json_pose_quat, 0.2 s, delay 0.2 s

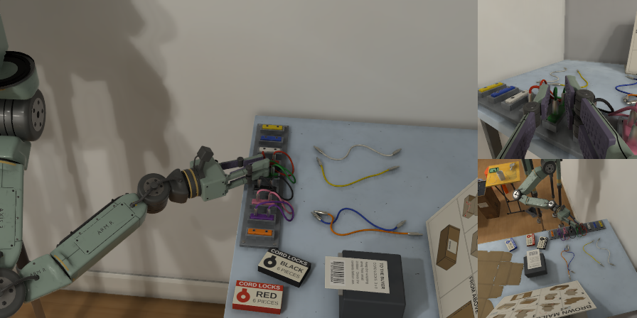R 731 -13 55, 95 31 -1, 31 -95 -1, 20. Base. Camera 573 -1135 1015, 8 76 -64, 100 -10 0
{"arm": {"position": [0.731, -0.013, 0.055], "rotation": [0.112, -0.702, -0.108, -0.695], "gripper": 0.020}, "base": [0.000, 0.000, 0.000]}

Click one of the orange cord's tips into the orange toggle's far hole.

{"arm": {"position": [0.725, -0.022, 0.090], "rotation": [0.089, -0.798, -0.116, -0.585]}}
